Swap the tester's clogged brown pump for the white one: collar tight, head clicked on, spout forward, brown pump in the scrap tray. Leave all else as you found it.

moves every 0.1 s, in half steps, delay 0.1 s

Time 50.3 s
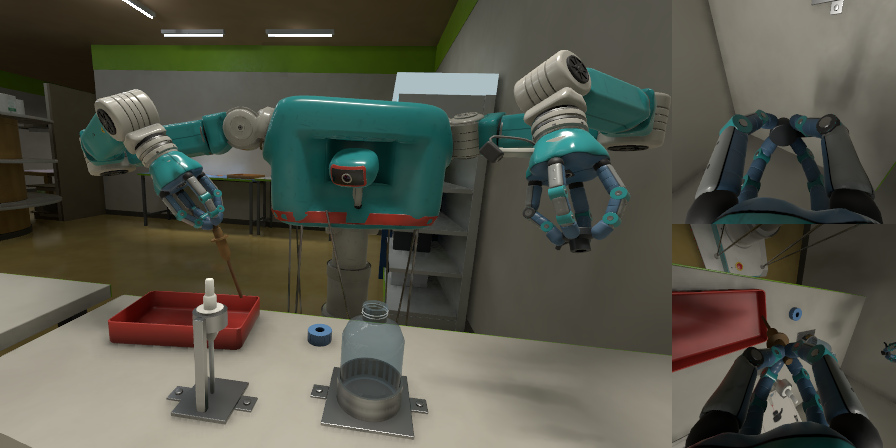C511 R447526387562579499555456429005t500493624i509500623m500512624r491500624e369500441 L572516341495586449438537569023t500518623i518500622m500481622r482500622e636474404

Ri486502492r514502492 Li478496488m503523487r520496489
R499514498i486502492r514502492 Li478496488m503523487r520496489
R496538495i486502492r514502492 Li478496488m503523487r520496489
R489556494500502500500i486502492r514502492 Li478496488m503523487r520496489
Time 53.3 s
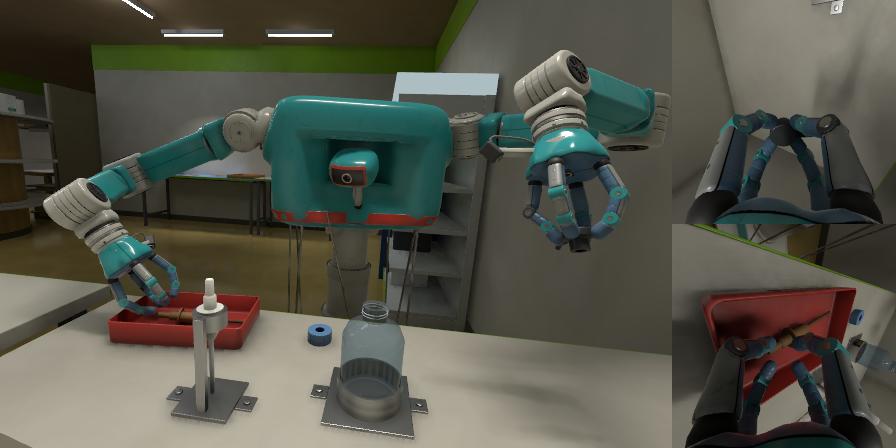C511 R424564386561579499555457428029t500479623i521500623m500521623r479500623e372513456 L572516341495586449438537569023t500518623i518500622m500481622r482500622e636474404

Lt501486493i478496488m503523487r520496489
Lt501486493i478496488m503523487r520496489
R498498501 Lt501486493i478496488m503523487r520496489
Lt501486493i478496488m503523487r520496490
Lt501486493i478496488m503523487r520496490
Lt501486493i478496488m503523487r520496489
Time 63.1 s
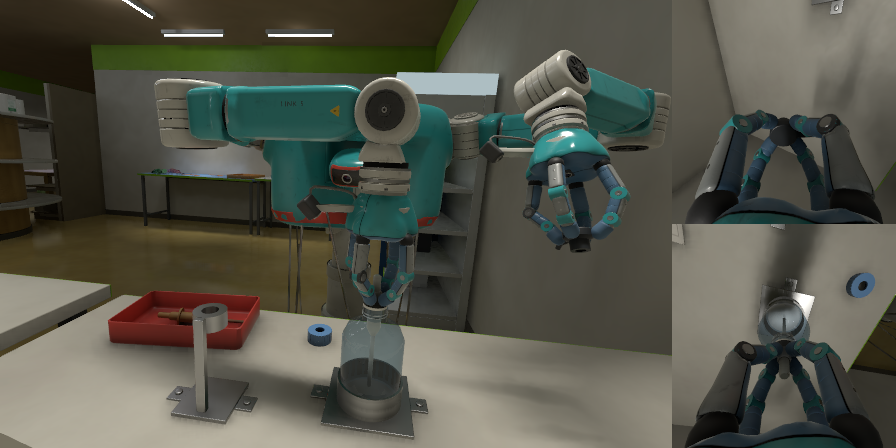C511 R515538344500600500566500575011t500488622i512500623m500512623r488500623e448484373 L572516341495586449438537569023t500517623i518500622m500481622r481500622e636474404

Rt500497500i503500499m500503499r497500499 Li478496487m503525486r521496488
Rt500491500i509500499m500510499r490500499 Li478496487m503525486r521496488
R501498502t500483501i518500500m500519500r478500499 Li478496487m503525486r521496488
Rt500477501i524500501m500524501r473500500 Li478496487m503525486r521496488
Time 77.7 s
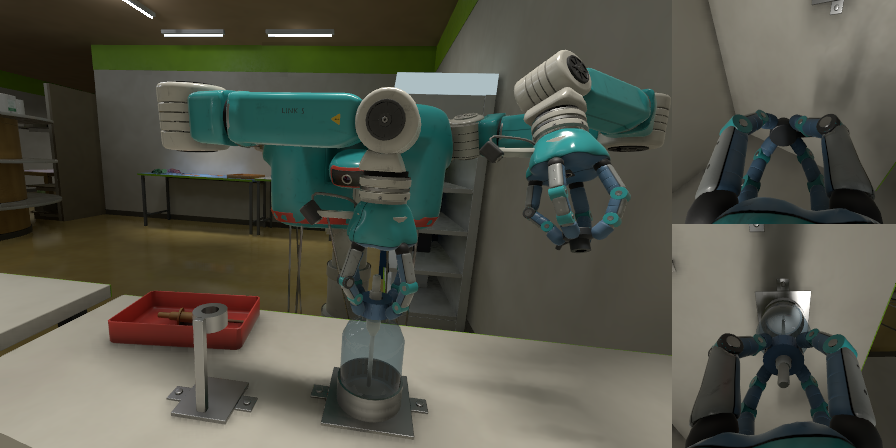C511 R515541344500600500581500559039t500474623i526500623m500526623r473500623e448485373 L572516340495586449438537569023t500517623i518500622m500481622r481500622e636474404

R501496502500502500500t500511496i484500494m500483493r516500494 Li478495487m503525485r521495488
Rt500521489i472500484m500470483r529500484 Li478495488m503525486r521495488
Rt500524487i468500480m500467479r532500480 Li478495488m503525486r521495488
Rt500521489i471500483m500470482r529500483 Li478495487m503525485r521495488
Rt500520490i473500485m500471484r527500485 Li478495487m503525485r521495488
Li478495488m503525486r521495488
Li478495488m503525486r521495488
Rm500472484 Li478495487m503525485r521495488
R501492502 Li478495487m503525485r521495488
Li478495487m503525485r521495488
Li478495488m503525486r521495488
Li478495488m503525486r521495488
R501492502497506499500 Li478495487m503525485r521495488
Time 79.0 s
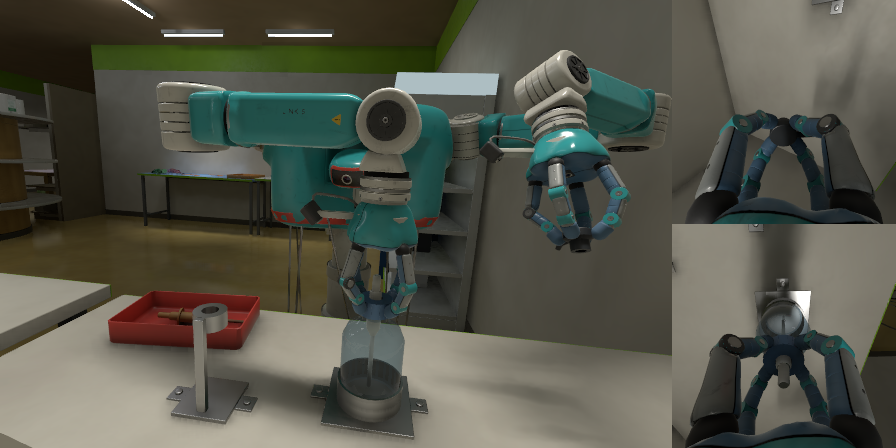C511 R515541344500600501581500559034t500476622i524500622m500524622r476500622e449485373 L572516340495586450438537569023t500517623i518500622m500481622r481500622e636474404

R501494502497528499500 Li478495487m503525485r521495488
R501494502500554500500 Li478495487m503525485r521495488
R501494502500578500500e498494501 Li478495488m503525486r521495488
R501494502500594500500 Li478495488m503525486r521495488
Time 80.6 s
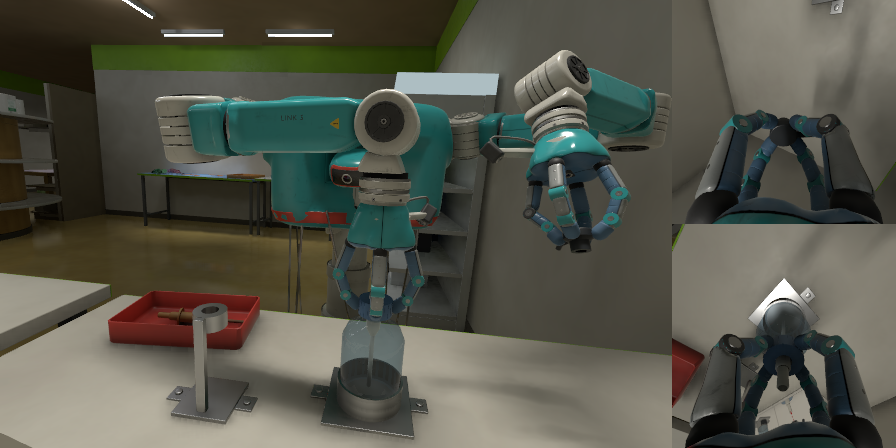C511 R515541344500600500477500403034t500476622i524500622m500524622r476500622e448489373 L572516340495586450438537569023t500517623i518500622m500481622r481500622e636474404

R500494504500602500500 Li478495487m502525485r521495488
R501494504500602500500 Li478495488m502525486r521495488
R501492504500602500500 Li478495488m502525486r521495488
R501492504500600500500 Li478495487m502526485r521495488
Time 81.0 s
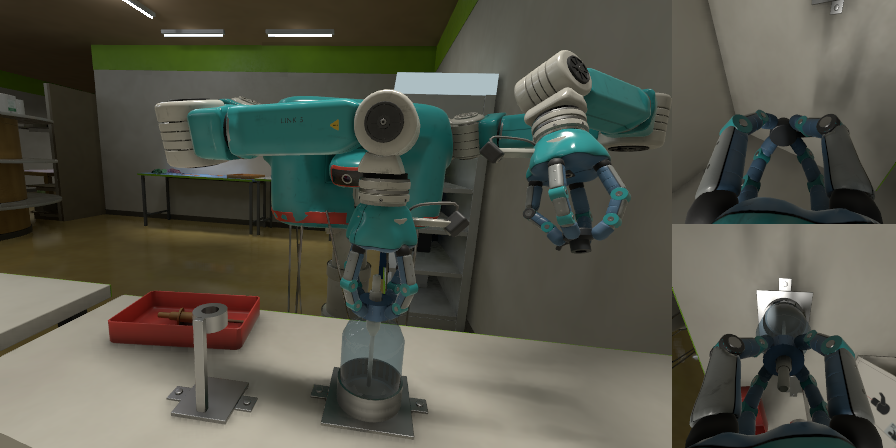C511 R515541344500600500417500445034t500476622i524500622m500524622r476500622e448491373 L572516340495586450438537569023t500517623i518500622m500481622r481500622e636474404

R501494504500584500500 Li478495487m502526485r521495488
R501492504500562500500t500514494i481500491m500479490r519500491 Li478495487m502525485r521495488
R501492504500534500500t500504499i494500498m500494498r506500498 Li478495487m502525485r521495488
R501492504500508500500t500499500i501500500m500501500r499500500 Li478495487m502525485r521495488
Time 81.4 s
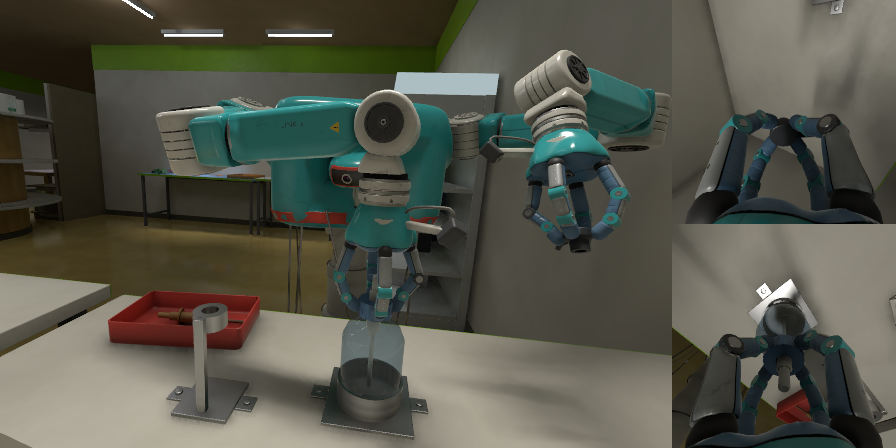C511 R515541344500600500400500503035t500476622i524500622m500524622r476500622e449493374 L572516340495586450438537569023t500517623i518500622m500481622r481500622e636474404

R501494504500494500500t500498500i502500500m500502500r498500500e499490498 Li478495488m502526486r521495488
R501494502500486500500t500497500i503500500m500503500r497500500 Li478495488m502526486r522495488
R499496503500466500500t500497500r497500500 Li478495487m502526485r522495488
R499498503500442500500 Li478495488m502526485r521495488
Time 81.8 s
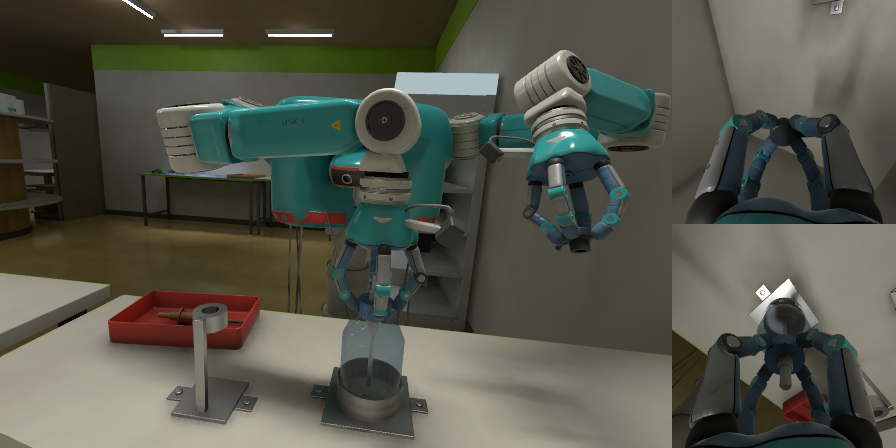C511 R515541344500600500400500503041t500473623i527500623m500527623r473500622e449492374 L572516340495586450438537569023t500517623i518500622m500481622r481500622e636474404

R498498501500416500500 Li478495488m502525485r521495488
R498498501500400500500 Lt501486493i478495488m502525485r521495488
R499498503500394500500i501500500m500502500r499500500 Li478495488m502525485r521495488
R501498502500392500500t500499500i502500500r498500500e497486499 Li478495488m502525485r521495488
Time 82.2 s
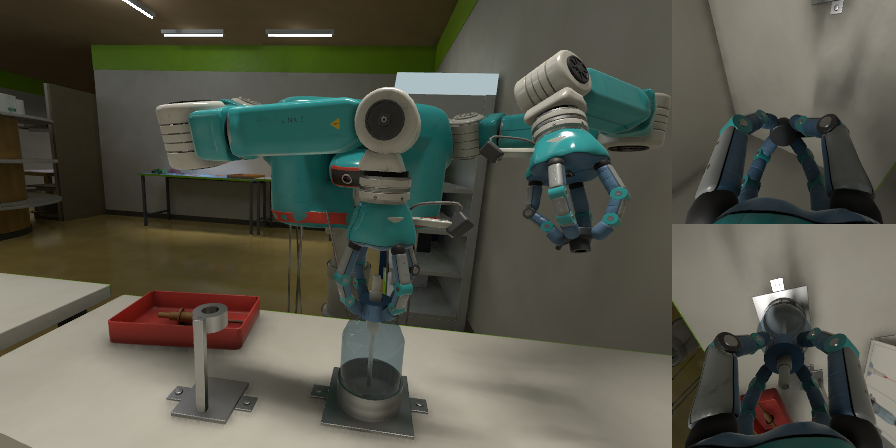C511 R515541344500600500414500448044t500471623i528500623m500528623r471500623e449491373 L572516340495586450438537569023t500517623i518500622m500481622r481500622e636474404

R501498502500392500500t500498500i503500500m500503500 Li478495488m502525485r521495488
R500496500500392500500 Li478495488m502525486r521495489
R499496503500390500500 Li478495488m502525486r521495489
R499496503500390500500 Li478495488m502525486r521495489
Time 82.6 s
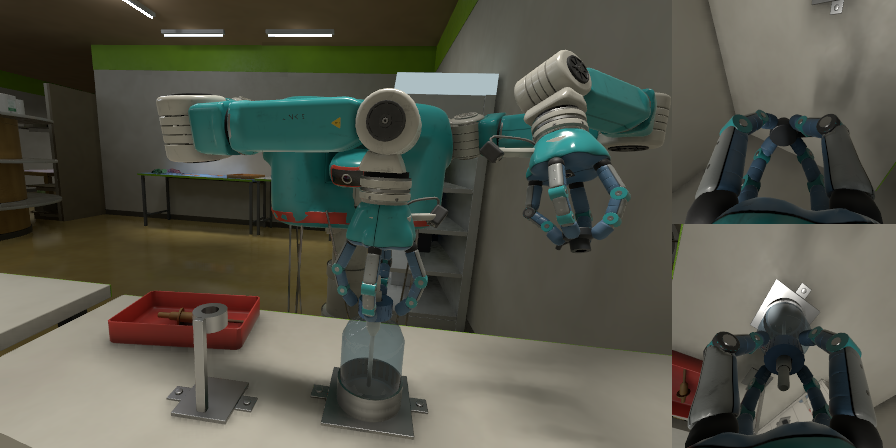C511 R515541344500600500477500403048t500470623i531500623m500531623r470500623e449489373 L572516340495586449438537569023t500518623i518500622m500481622r481500622e636474404

R499498503500392500500 Li479495488m502525485r521495488
R500498500500394500500e500492500 Li479495488m502525485r521495488
R500496500500392500500 Li479495488m502525486r521495489
R499496503500392500500 Li479495488m502525486r521495489
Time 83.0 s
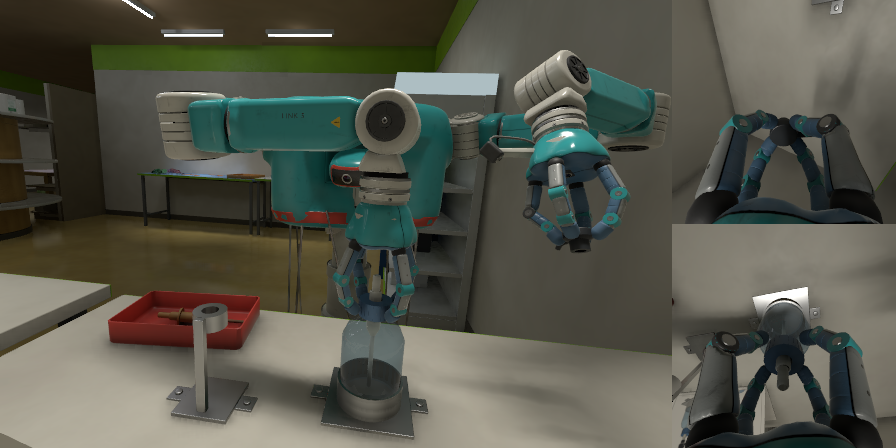C511 R515541345500600500554500416049t500469623i531500623m500531623r469500623e449487373 L572516340495586450438537569023t500518623i518500622m500481622r481500622e636474404

R499498503500392500500 Li478495488m502525485r521495488
R501496502500392500500e497488499 Li479495488m502525485r521495488
R501496502500392500500 Li479495488m502525485r521495488
R501496502500392500500 Li479495488m502525486r521495489
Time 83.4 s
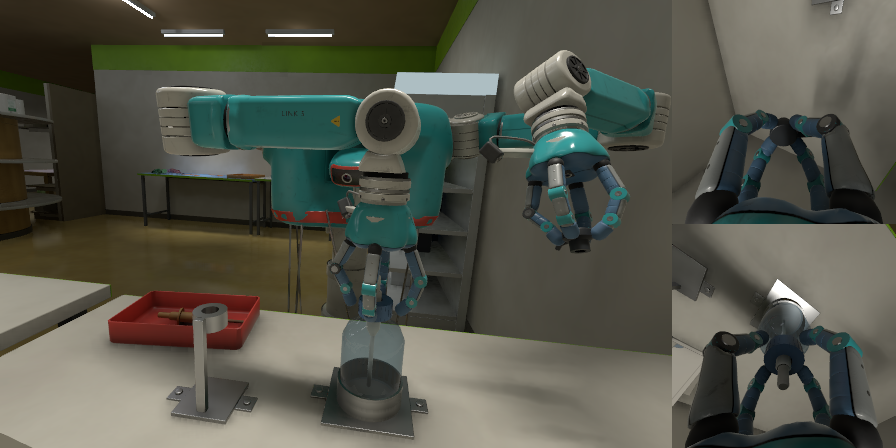C511 R515541344500600500598500480049t500469623i531500623m500531623r469500623e448486373 L572516340495586450438537569023t500518623i518500622m500481622r481500622e636474404

R501496502500392500500 Li478495488m502525486r521495489
R501498502500396500500 Li478495488m502525485r521495488
R499498503500410500500 Li479495488m502525485r521495488
R499498503500430500500t500504500i496500500m500495500r504500500 Li479495488m502525485r521495488
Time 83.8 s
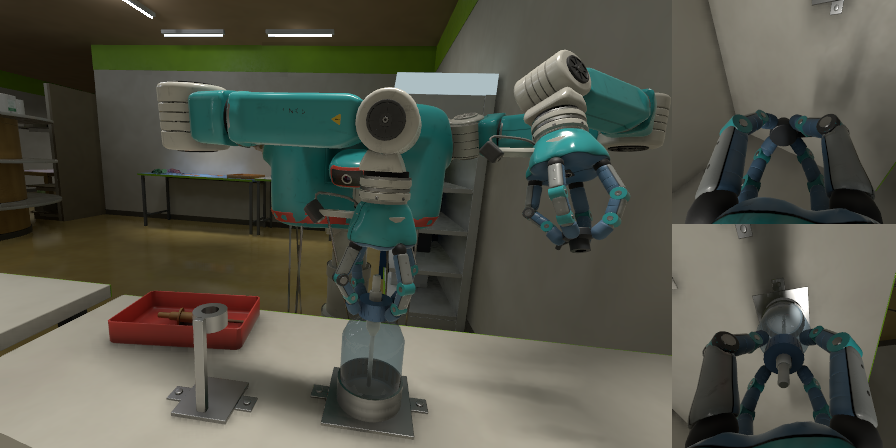C511 R515541344500600500584500555049t500469623i531500623m500531623r469500623e449485373 L572516340495586449438537569023t500518623i518500622m500481622r481500622e636474404

R499496503500456500500 Li479495488m502525486r521495489
R501496502500476500500t500504500m500495500 Li479495488m502525485r521495488
R501496502499488498500t500504500i496500500m500495500r504500500 Li479495488m502525485r521495488
Rt500504500i496500500 Li479495488m502525485r521495488
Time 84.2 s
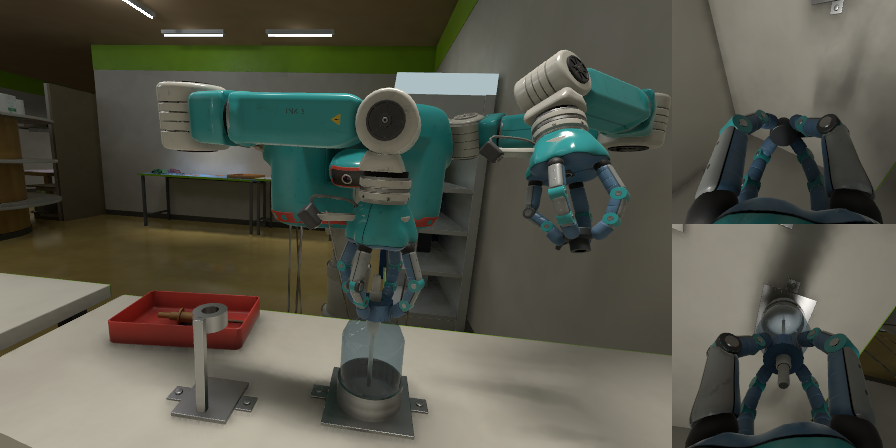C511 R515541344500600500558500581041t500473623i528500623m500527623r473500623e448485373 L572516340495586449438537569023t500518623i518500622m500481622r481500622e636474404

R499498503500500500500t500499500r504500500 Li479495488m502525485r521495488
R501498502500508500500t500506498i491500497m500489496r510500497e500492500 Li478495488m502525485r521495488
R501498502500530500500t500518492i477500489m500474487r525500488 Li478495488m502525485r521495488
R498498501500556500500t500527485i466500478m500465477r534500478 Li478495488m502525485r521495488
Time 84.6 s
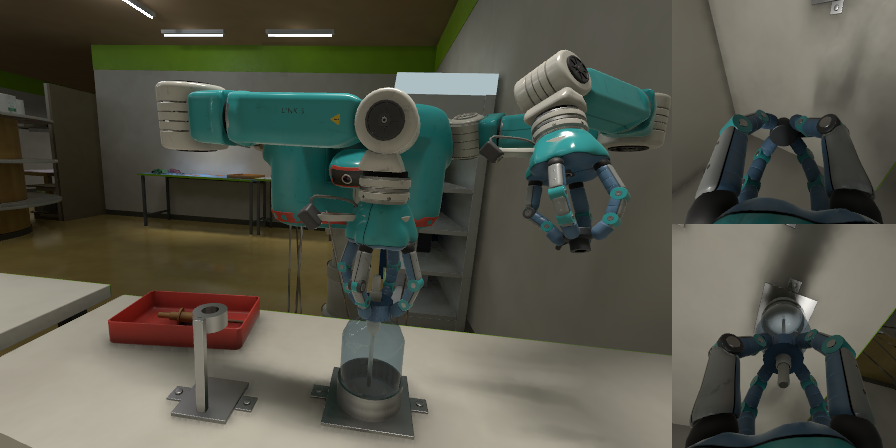C511 R515541345500600500558500581038t500474623i525500623m500525623r475500623e448485373 L572516340495586449438537569023t500518623i518500622m500481622r481500622e636474404

R499498503500580500500t500521489i471500484m500471483r529500484 Li479495488m502525485r521495488
R499496503500596500500t500515493i480500490m500478489r521500490 Li479495488m502525485r521495488
R499496503500604500500t500514494i481500491m500479490r520500491 Li479495488m502525485r521495488
R499496503500604500500t500515493i480500490m500478489r521500490 Li479495488m502525485r521495488
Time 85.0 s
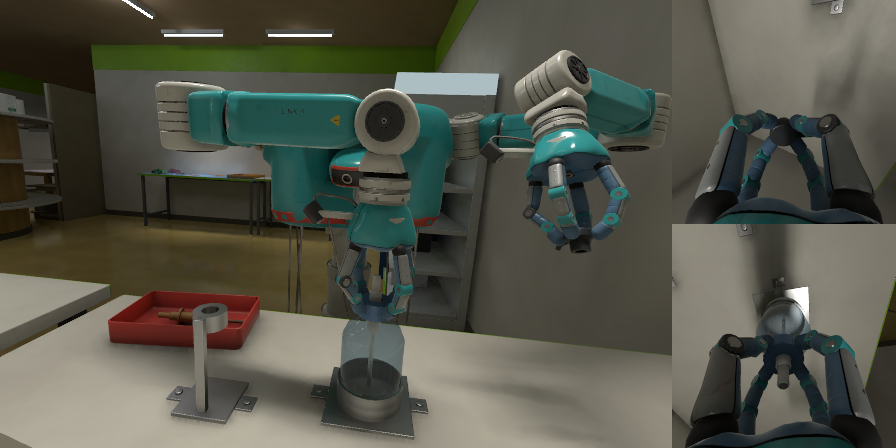C511 R515541344500600500592500540035t500476622i524500622m500524622r476500622e448485373 L572516340495586450438537569023t500518623i518500622m500481622r481500622e636474404

R499496503500604500500t500517492i477500489m500475487r524500488e502500499 Li478495488m502525485r521495488
R499496503501606502500t500519491i474500487m500473485r526500486 Li478495488m502525485r521495488
R499496503500604500500t500520490i473500486m500472484r528500485 Li478495488m502525485r521495488
R499496503500604500500 Li479495488m502525485r521495488
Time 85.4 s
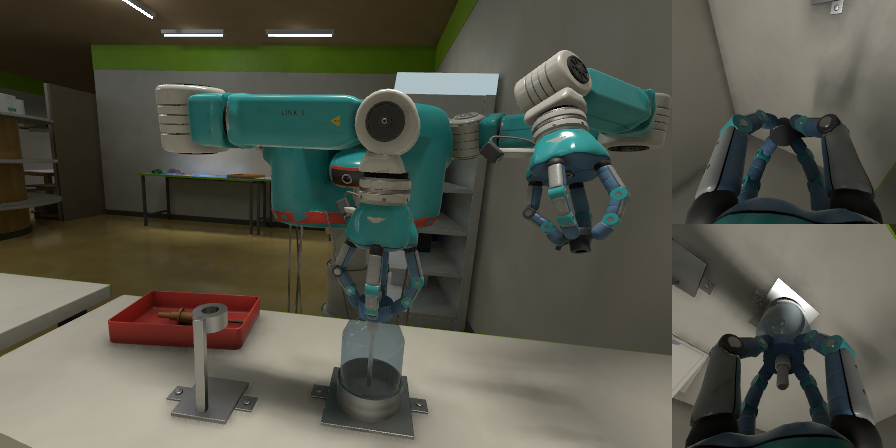C511 R515541344500600500593500464035t500476622i524500622m500524622r476500622e448486373 L572516340495586450438537569023t500518623i518500622m500481622r481500622e636474404

R499496503500604500500t500517492i478500489m500476487r523500488 Li479495488m502525485r521495488
R499496503500604500500t500514494i480500491m500479490r520500490 Li479495488m503525485r521495488
R499496503500606500500t500516492i478500489m500476487r523500488e500502500 Li479495488m503525485r521495488
R499496503500606500500t500514494i482500492m500480491r519500491 Li478495488m503525485r521495488
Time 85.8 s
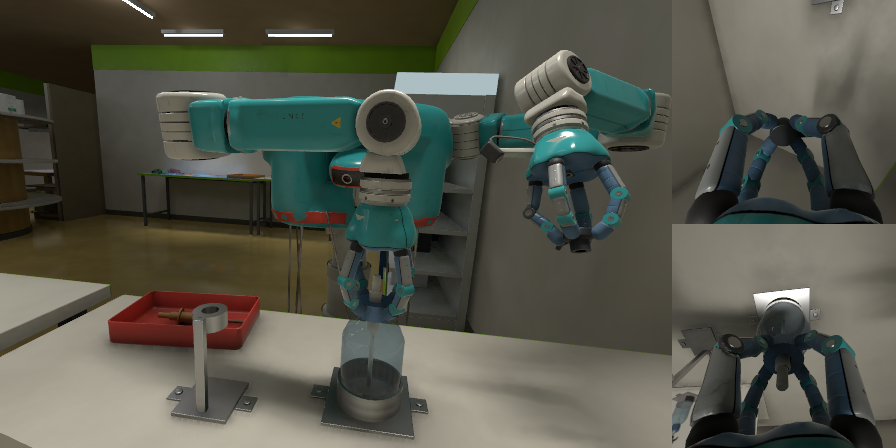C511 R515541344500600500543500410035t500475622i524500622m500524622r476500622e448488373 L572516340495586450438537569023t500518623i518500622m500481622r481500622e636474404

R500496504500604500500t500516493i479500490m500477489r522500489 Li478495488m503525485r521495488
R500496504500604500500t500514494i481500492m500480491r519500491 Li479495488m503525485r521495488
R501496504500604500500i480500490m500478489r521500490 Li479495488m503525485r521495488
R501496504500604500500t500517492i477500488m500475487r523500488e501506502 Li479495488m503525485r521495488
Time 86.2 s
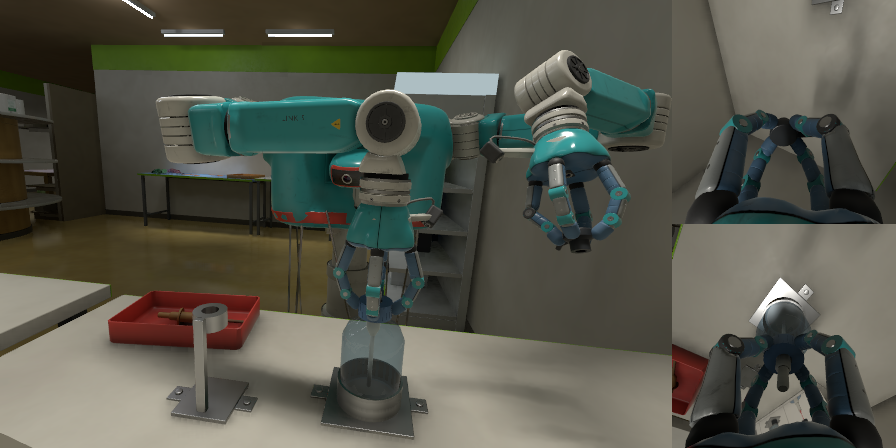C511 R515541344500600500468500405035t500475622i524500622m500524623r476500622e449489373 L572516340495586450438537569023t500518623i518500622m500481622r481500622e636474404

R501496504499604498500t500519491i474500487m500473485r526500486 Li479495488m503525485r521495488
R501496504499598498500t500520490i473500486m500472484r527500485 Li479495488m503525485r521495488
R501496504500578500500 Li479495488m503525485r521495488
R501496502500554500500 Li479495488m503525485r521495488
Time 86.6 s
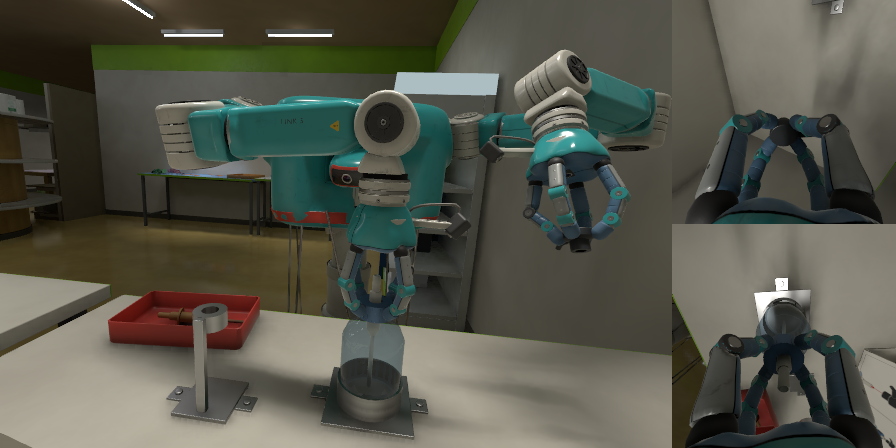C511 R515541344500600500412500452035t500476622i524500622m500524623r476500622e449491374 L572516340495586450438537569023t500518623i518500622m500481622r481500622e636474404

R501496502500530500500 Li479495488m503525485r521495488
Li479495488m503525485r521495488
Li479495488m503525485r521495488
Li479495488m503525485r521495488
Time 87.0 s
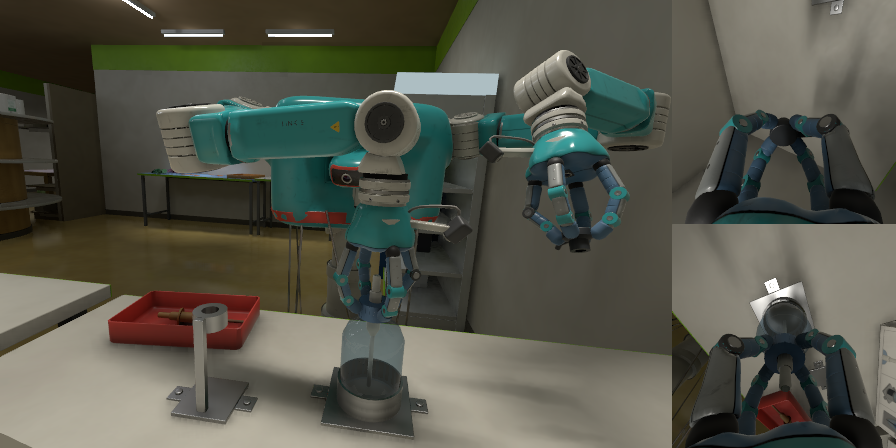C511 R515541345500600500404500472035t500476622i526500623m500524623r477500622e449492374 L572516341495586449438537569023t500518623i518500622m500481622r481500622e636474404

R500496500500510500500 Li479495488m503525485r521495488
R500496500500522500500i471500484m500470483e497492499 Li479495488m503525485r521495488
R500496500500536500500 Li479495488m503525485r521495489
R499496498500542500500 Li479495488m503525485r521495489
